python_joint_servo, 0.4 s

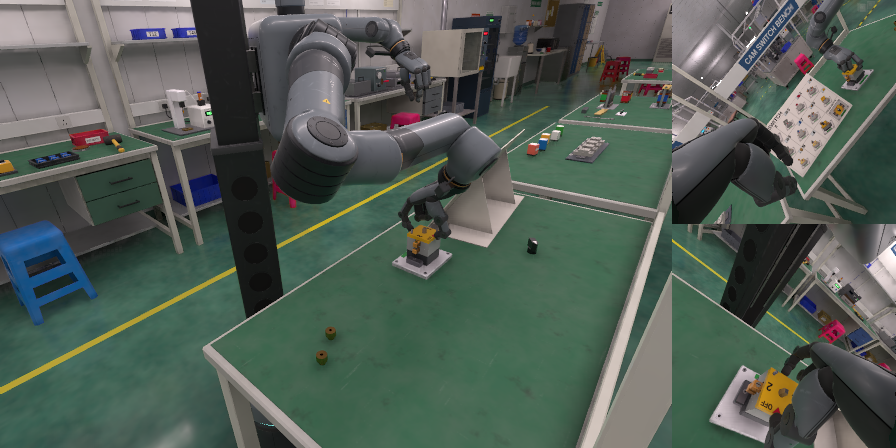R joints -36 64 7 141 90 -79 -84, 257 -278 759, 7 -3 -100, -36 93 -5, 34, tips 17 12 112, 27 81 115, 6 45 64, -13 42 57. L joints 38 100 -30 139 109 -44 -22, 459 169 981, 16 -3 -99, -34 94 -8, 6, tips 17 -31 123, 25 -62 125, 6 -44 75, -13 -40 66. Torso joints 583. Base. Camera -131 -921 1163, 24 86 -46, 95 -29 -5
right.servo_j([-0.624, 1.123, 0.123, 2.462, 1.570, -1.378, -1.474])
right.gripper.move(0.034)
right.move_thumb(0.017, 0.012, 0.112)
right.move_index(0.027, 0.081, 0.115)
right.move_middle(0.006, 0.045, 0.064)
right.move_ring(-0.013, 0.042, 0.057)
left.servo_j([0.663, 1.743, -0.520, 2.431, 1.901, -0.763, -0.377])
left.gripper.move(0.006)
left.move_thumb(0.017, -0.031, 0.123)
left.move_index(0.025, -0.062, 0.125)
left.move_middle(0.006, -0.044, 0.075)
left.move_ring(-0.013, -0.040, 0.066)
torso.move(0.583)
base.move(0.000, 0.000, 0.000)

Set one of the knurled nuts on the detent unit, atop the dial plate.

right.servo_j([-0.628, 1.124, 0.136, 2.469, 1.578, -1.384, -1.470])
right.gripper.move(0.035)
right.move_thumb(0.017, 0.012, 0.113)
right.move_middle(0.006, 0.045, 0.065)
right.move_ring(-0.014, 0.042, 0.057)
left.move_thumb(0.017, -0.030, 0.123)
left.move_index(0.025, -0.061, 0.125)
